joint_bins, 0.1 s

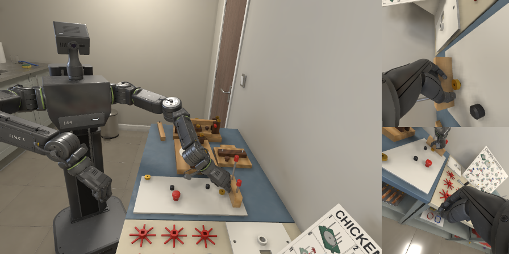R joints 105 25 -113 84 101 -38 7, 599 -23 962, 0 0 -100, 65 76 0, 0, tips 12 36 103, 20 42 105, 5 43 105, -9 35 51, -18 34 46. L joints 89 34 -109 52 50 -65 41, 690 419 901, -16 55 -82, -96 -29 0, 23, tips 13 -15 105, 13 -65 105, 5 -36 63, -8 -34 56, -17 -33 50. Torso joints 682. Base. Camera 1171 -116 1469, -74 53 -41, 54 83 10

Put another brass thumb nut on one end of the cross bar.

128 128 128 128 128 128 128 0 128 128 128 128 128 128 128 128 128 128 128 128 128 128 128 126 128 128 127 127 131 128 52 128 128 128 128 128 128 128 128 128 128 128 128 128 128 128 128 128 128 128
